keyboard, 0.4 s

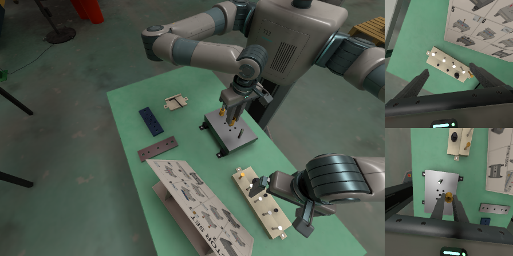R 151 549 388, 0 100 1, -90 0 -43, 23. L 242 559 86, 0 100 0, -92 0 40, 128. Base. Camera 741, -1 84 54, 100 1 0

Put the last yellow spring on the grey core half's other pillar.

R> d27 f14 s9 q1 x23
